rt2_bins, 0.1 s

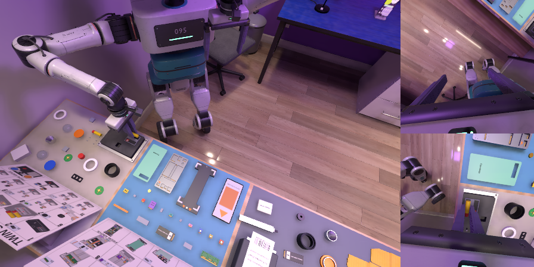R 387 -298 61, 0 0 -100, 74 -67 0, 13. L 269 143 298, 0 0 -100, 0 -100 0, 128. Base. Camera 887 -147 826, -47 16 -87, 29 96 2

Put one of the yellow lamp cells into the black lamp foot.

0 128 128 124 128 128 128 238 128 128 128 128 128 128 0 128 128 128
